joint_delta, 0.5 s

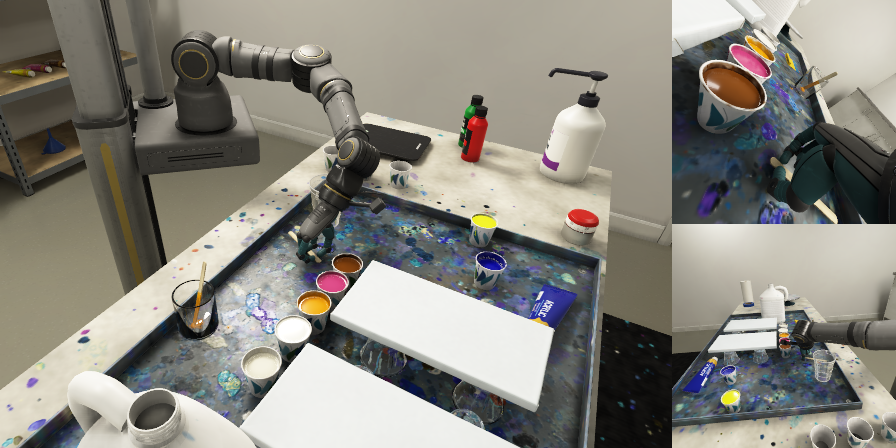R joints 15 89 -76 79 -131 -64 -99, 220 -457 2, 1 -3 -100, -95 -32 0, 0, tips 15 29 90, 16 47 91, 6 36 54. Torso joints 509. Camera 27 -1128 585, 27 77 -58, 95 -29 5

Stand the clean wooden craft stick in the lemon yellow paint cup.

R497414452498467434463499t501504498i500497498m500501499
